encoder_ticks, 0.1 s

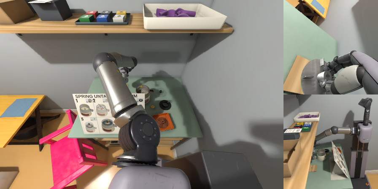R joints 120 48 -70 76 -83 64 70, 256 -657 155, 0 0 -100, 94 -34 0, 13, tips 12 26 104, 21 52 106, 5 52 105, -9 36 48. Torso joints 827. Base. Head -86 52. Camera 56 -79 694, 5 -62 -79, -100 -7 0
3418,2591,1250,2908,1099,2772,2842,13,12,26,104,21,52,106,5,52,105,-9,36,48,827,0,0,2048,1072,2635

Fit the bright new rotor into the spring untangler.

3446,2622,1193,2921,1053,2893,2707,0,15,47,96,18,40,102,5,42,101,-8,35,48,827,0,0,2048,1073,2635
